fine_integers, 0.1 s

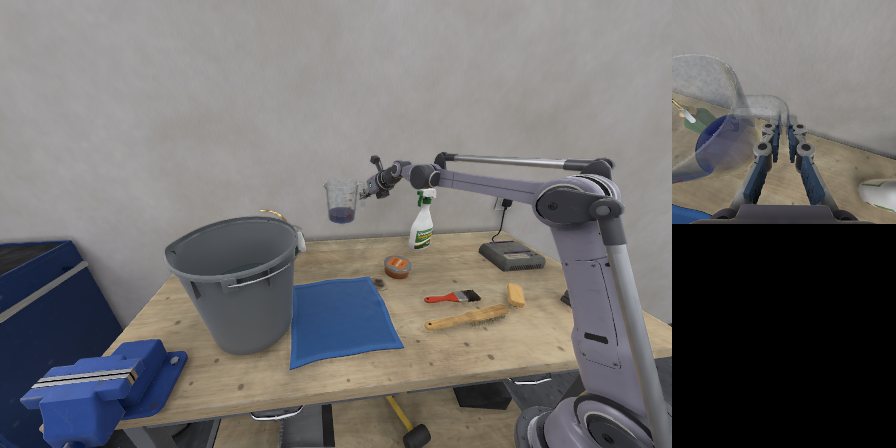R 726 -114 251, 81 -10 -57, -14 -99 -3, 9. Camera 78 430 520, 76 -49 -42, -54 -84 0
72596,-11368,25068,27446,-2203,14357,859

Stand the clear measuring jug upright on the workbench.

73254,-14050,20968,27236,-3110,14204,0
